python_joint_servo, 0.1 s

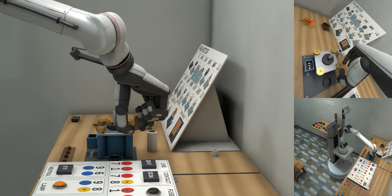R joints 2 6 103 21 61 -87, 607 100 78, -1 0 -100, 64 76 0, 9, tips 24 45 154, 25 89 157, 9 62 105, -14 57 93, -30 56 84. Torso joints 302. Base. Camera 672 -1046 390, -4 98 -19, 100 4 0
arm.servo_j([0.035, 0.111, 1.800, 0.358, 1.066, -1.512])
arm.gripper.move(0.009)
arm.move_thumb(0.024, 0.045, 0.154)
arm.move_index(0.025, 0.089, 0.157)
arm.move_middle(0.009, 0.062, 0.105)
arm.move_ring(-0.014, 0.057, 0.093)
arm.move_little(-0.030, 0.056, 0.084)
torso.move(0.302)
base.move(0.000, 0.000, 0.000)

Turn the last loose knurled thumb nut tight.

arm.servo_j([-0.025, 0.039, 1.883, 0.366, 1.007, -1.446])
arm.gripper.move(0.008)
arm.move_index(0.025, 0.088, 0.156)
arm.move_middle(0.008, 0.062, 0.105)
arm.move_little(-0.030, 0.056, 0.083)
base.move(0.000, 0.000, -0.002)
